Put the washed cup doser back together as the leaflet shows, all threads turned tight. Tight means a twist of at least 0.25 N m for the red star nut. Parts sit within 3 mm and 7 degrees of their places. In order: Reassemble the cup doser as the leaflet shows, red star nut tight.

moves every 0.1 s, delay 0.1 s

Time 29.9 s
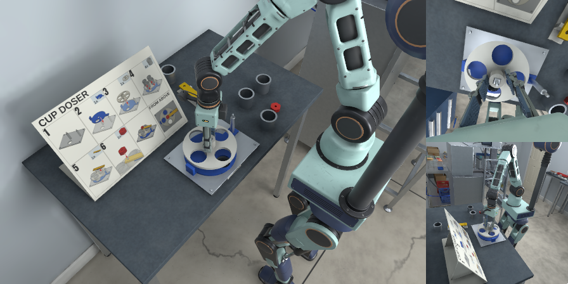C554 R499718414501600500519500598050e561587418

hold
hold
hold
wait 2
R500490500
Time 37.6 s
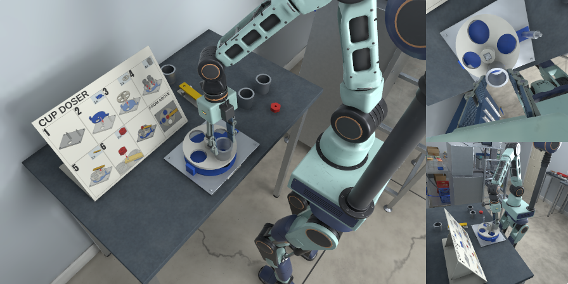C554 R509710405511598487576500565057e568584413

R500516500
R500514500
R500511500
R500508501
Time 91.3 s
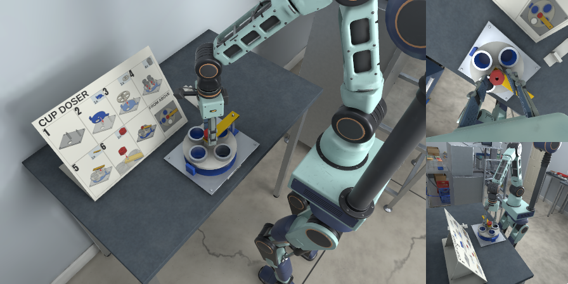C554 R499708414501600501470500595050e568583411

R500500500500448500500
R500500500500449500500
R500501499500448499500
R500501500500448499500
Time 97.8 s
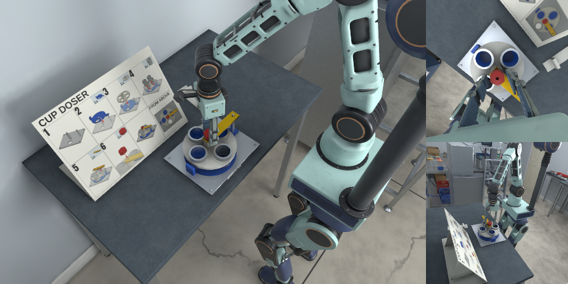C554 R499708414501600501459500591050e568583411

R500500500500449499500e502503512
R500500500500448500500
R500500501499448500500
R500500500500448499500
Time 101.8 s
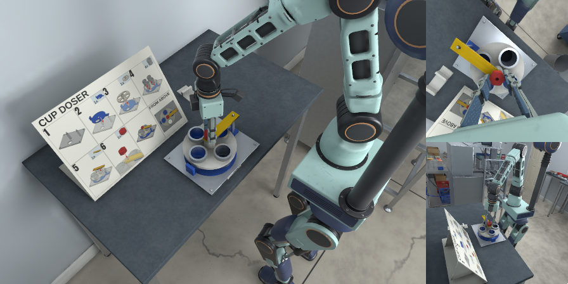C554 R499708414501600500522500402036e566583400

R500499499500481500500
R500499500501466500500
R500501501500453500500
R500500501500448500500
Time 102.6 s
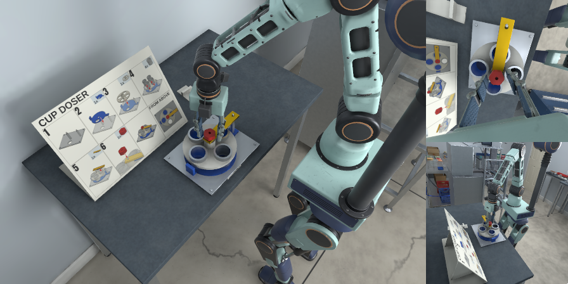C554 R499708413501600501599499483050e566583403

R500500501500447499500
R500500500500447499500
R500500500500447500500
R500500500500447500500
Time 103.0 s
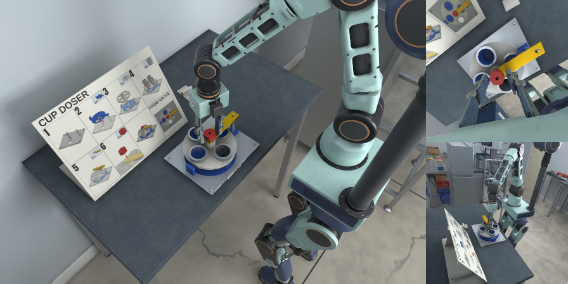C554 R499708414501600501580499560050e567583406

R500500500500447499500
R500500500500447499500
R500500500500447499500
R500501500500447499500
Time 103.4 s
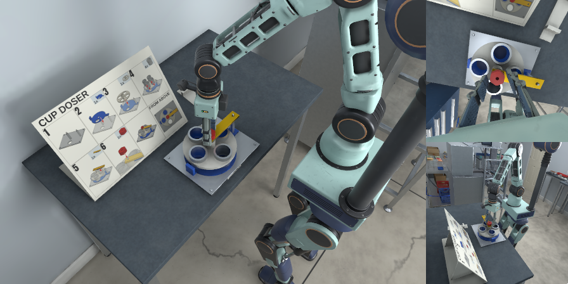C554 R499708414501600501513499599050e567583409

R500501500500446499500
R500500501500447500500
R501499500499447500500
R501500500500447499500e502503513
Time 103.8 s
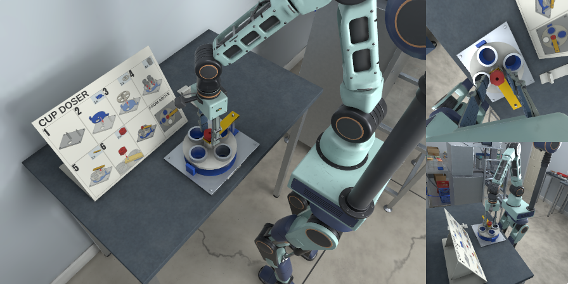C554 R499708414500600501437500577050e568583412

R500501500500447499500
R499500500500448499500
R500500500500447500500
R500500500500447500500
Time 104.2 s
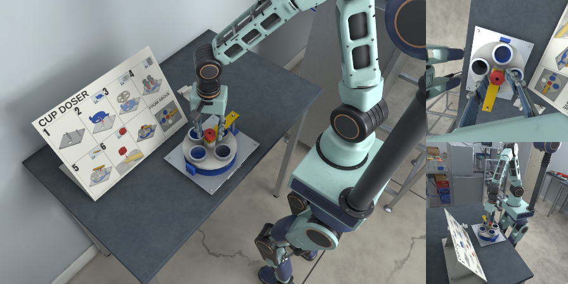C554 R499708414501600501400501508050e568585417

R500500500500449499478
R500500500500461499500
R500501500499477500500
R500500500500499500500
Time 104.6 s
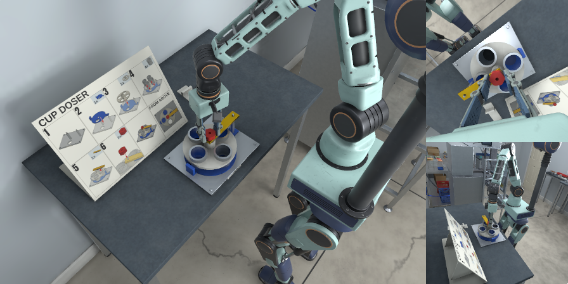C554 R499708414501600501416501445037e569586422

R500500500500519500500
R500500500500536500500
R500500500500547501500
R500500500500551501500
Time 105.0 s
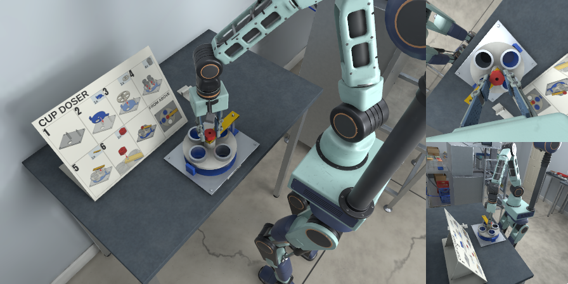C554 R499708414501600500402501478036e568586421

R501500500501552501500
R501500500501552501500
R501500500500552501500
R501500500500552501500
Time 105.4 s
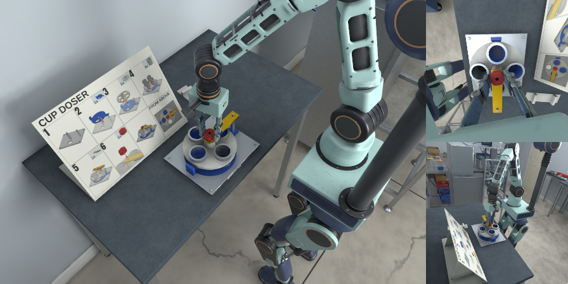C554 R499708414501600500415501553036e568584415

R501500500501552501500
R501500500501552500500
R501500500500552500500
R501499500501551500500
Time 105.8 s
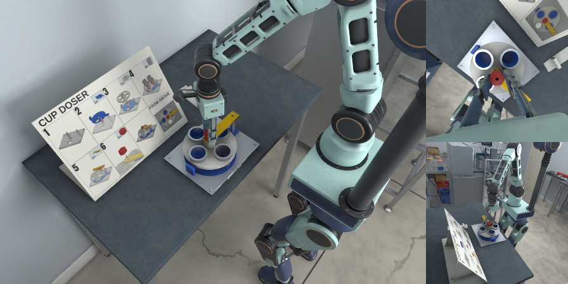C554 R499708414501600500479500598036e567584411

R501499500501551500500
R501499499501552501500
R501499499501552501500
R501499499500552500500
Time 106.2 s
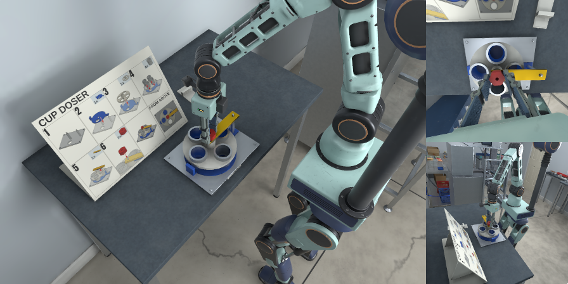C554 R499708414500600501554499584036e567583408

R501499499500552500500
R500499499500552500500
R500499499500552500500
R500499499500552501500
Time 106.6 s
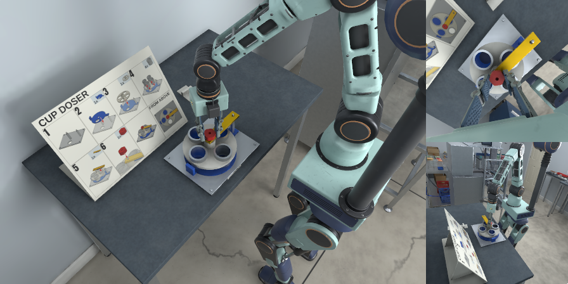C554 R499708414501600501598499521036e566583405

R500499499500553501500
R500499499500552501500
R500499499500551501500
R500499499501551501500
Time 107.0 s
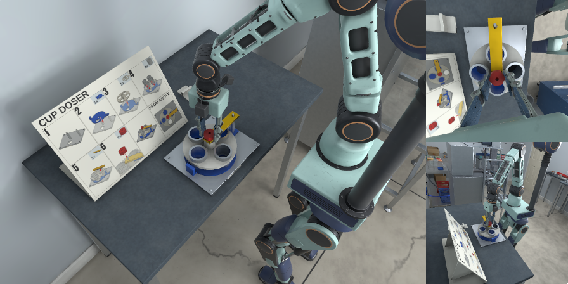C554 R499709414501600500583499445036e566583403

R500499499501550501500
R500499499501542501500
R500499499501530501500
R500499499501515501500
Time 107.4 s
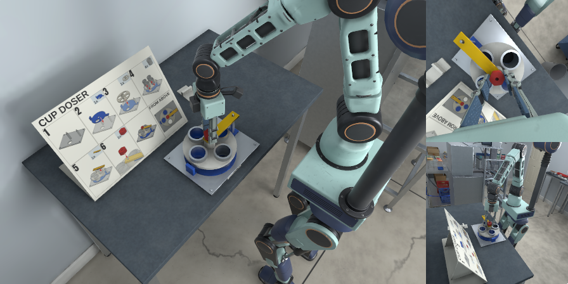C554 R499709414501600500531500405036e565583401

R500499499501505501500
hold
hold
R500499499501491500514
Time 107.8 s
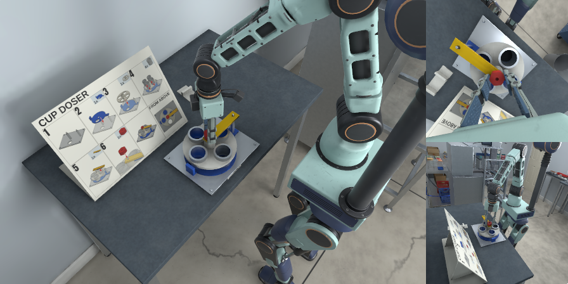C554 R499709414501600500522500402036e566583400

R500499499501481500500
R500499499500466500500
R500500501500453500500
R500500501500447500500
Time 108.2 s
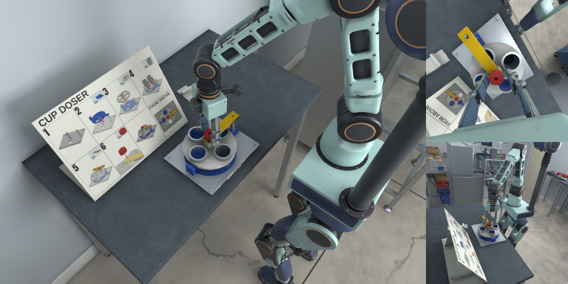C554 R499708413501600500556500417050e566583401

R500500500500446499500
R500500500500446499500
R500501500500447500500
R500500500500446500500e502500509
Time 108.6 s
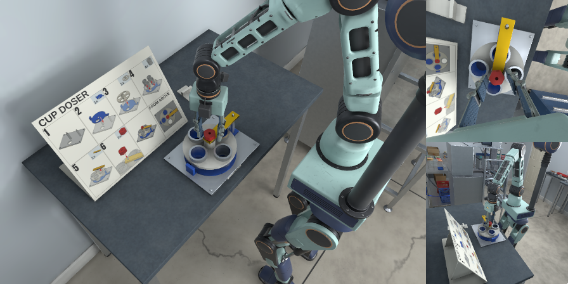C554 R499708414501600500599499485050e566583403

R500500500500447500500
R500500501500446499500
R500500500500446499500
R500500500500446500500
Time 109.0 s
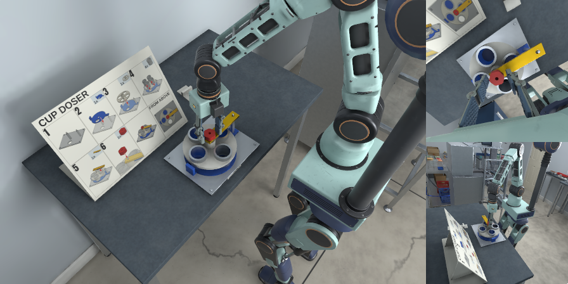C554 R499708414501600501579499562050e567583407

R500500500500446500500
R500500500500447499500
R500500500500447499500
R500500500500446499500
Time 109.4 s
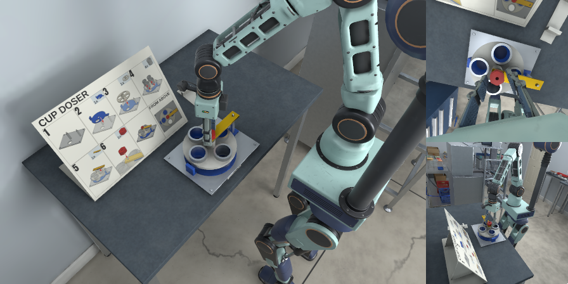C554 R499708414501600501510499600050e567583409

R500500500500446499500
R500500500500446499500
R500500500500446500500
R500500500500446500500e502502513
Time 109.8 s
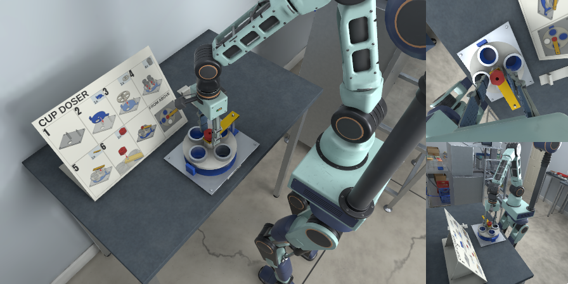C554 R499708414501600501434500575050e567584412

R501501500500447499500
R500501501499447499500
R500500500499446499500
R500500500500446500500
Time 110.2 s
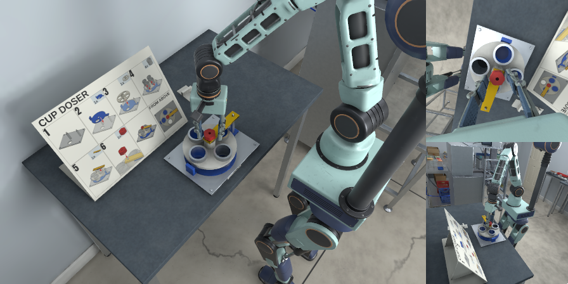C554 R499708414501600500400501503050e568585418

R500500500500449500478
R500500499500461499500
R500500500500477500500
R500500500500499500500
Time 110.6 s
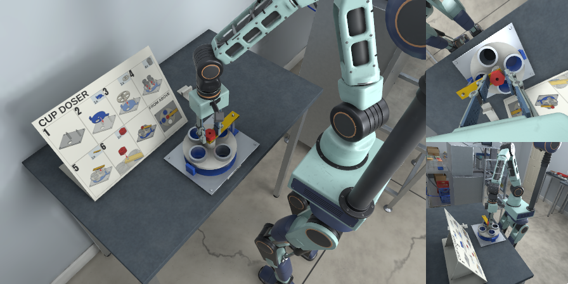C554 R499708414501600501419501441038e568586423

R500500500500519500500
R500500500500536500500
R500500500500547501500
R500500500500553501500
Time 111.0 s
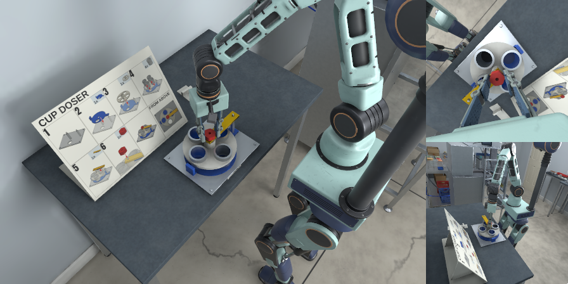C554 R499708413501600500404501473036e568586421

R500500500501553501500
R501500500501553501500
R501500500500552501500
R501500500500552501500
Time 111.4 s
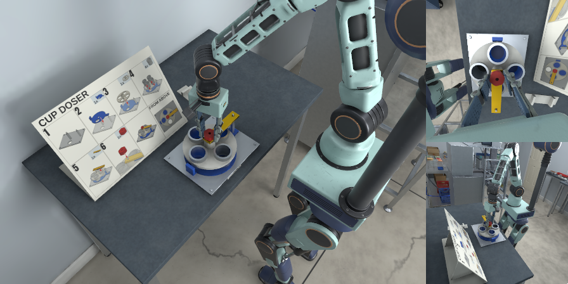C554 R499709414501600500413501550036e568584416

R501500500501553501500
R501499500501553501500
R501499500501553501500
R501499500501553501500
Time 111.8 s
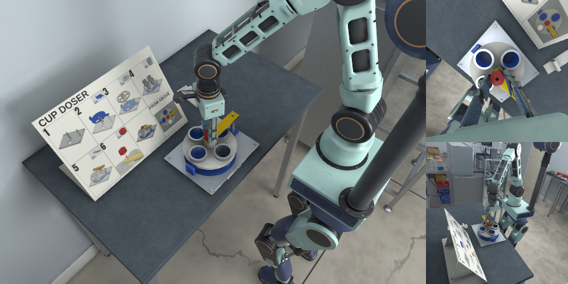C554 R499709414501600500475500597036e567584412

R501499500501552500500
R501499499501553500500
R501499499501553500500
R501499499501552500500
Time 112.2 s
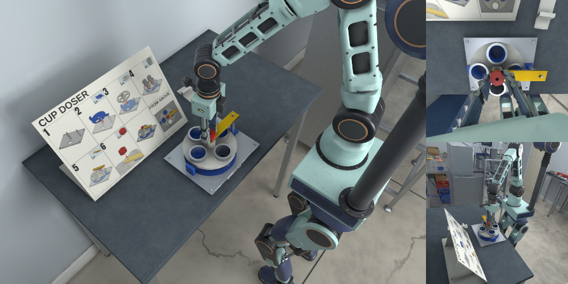C554 R499709414501600500552500585036e567583408

R501499499501553500500
R501499499500553500500
R501499499500553500500
R500499499500554500500
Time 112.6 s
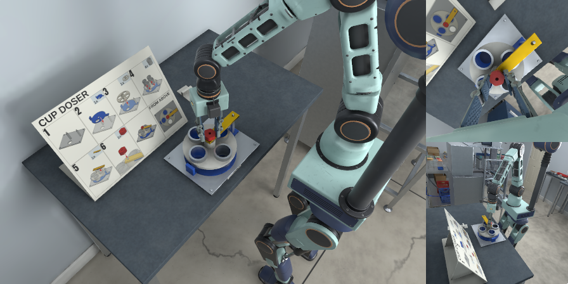C554 R499709414501600500597499523037e566583405

R500499501501554501500
R500499500501555501500
R500499499500554500500
R500499500500554500500
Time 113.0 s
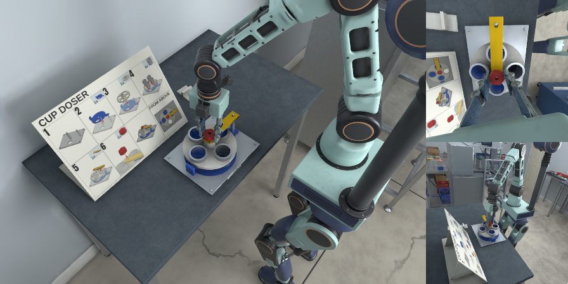C554 R499709413501600501585500447036e566583403

R502499501500553500500
R501499500500544501500
R499499499500531500500
R501499500500517500500
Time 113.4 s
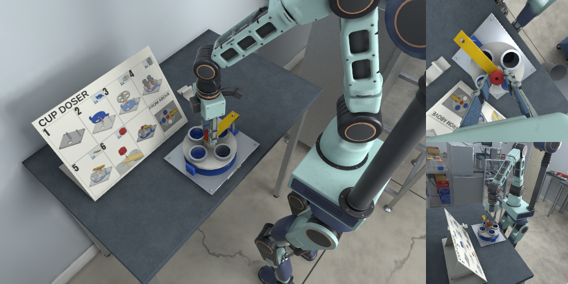C554 R499709414501600501532500405037e565583401

R501499500500507500500
hold
hold
R501498499500501500516
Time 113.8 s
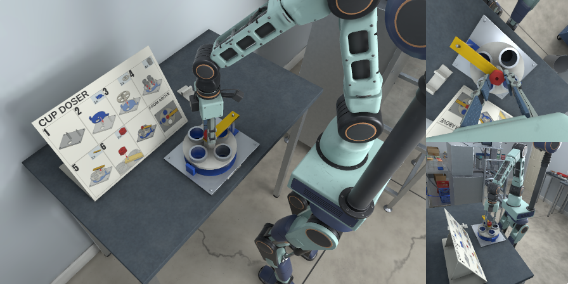C554 R499709414501600500523500403036e565583400

R501497499
R501495499
R500494500
R500489501
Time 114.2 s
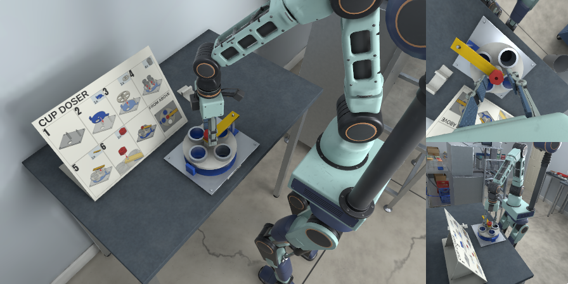C554 R499707413501600500523500403053e566582400

R500481500500500500527
R499469500
R498460500
R497457501
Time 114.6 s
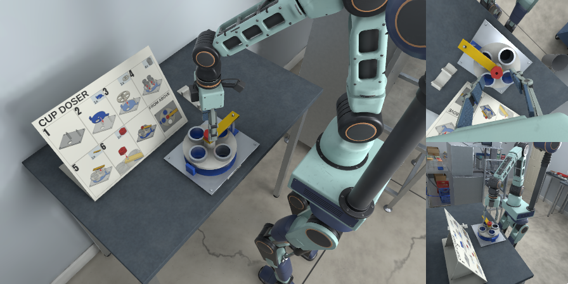C554 R499697414501600500523500403077e571581399

R497460501500500499500
R498467500
R500476500500500500500
R503492499
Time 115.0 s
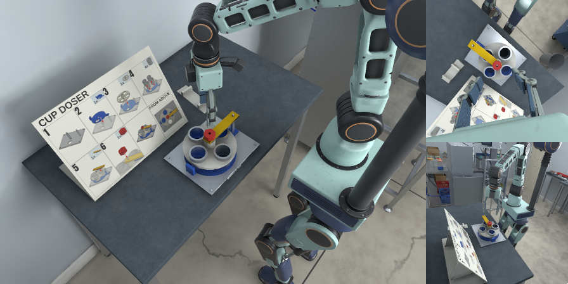C554 R498681414501600500523500403080e578579398

R505505499
R503507499
hold
R500501500
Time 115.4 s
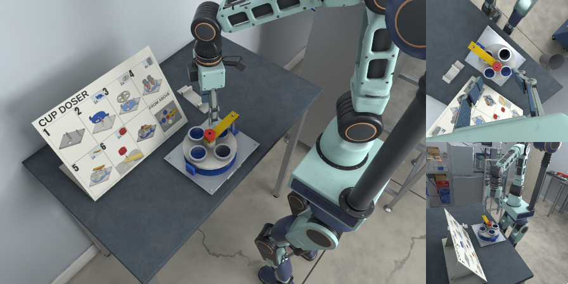C554 R499681413501600500523500403080e579579398

hold
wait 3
R500501500
hold
hold
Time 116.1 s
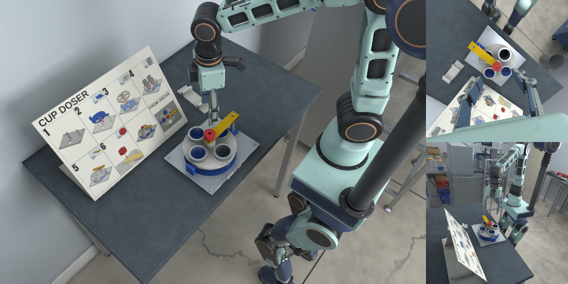C554 R499681413501600500523500403080e579579398

hold
hold
hold
hold
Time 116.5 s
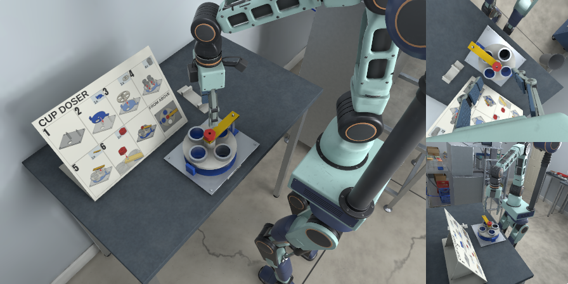C554 R499681413501600500523500403080e579579398

hold
hold
hold
hold
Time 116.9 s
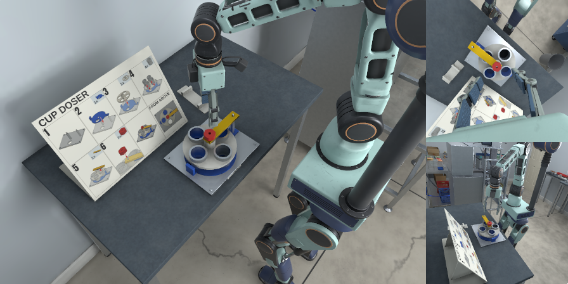C554 R499681413501600500523500403080e579579398

done
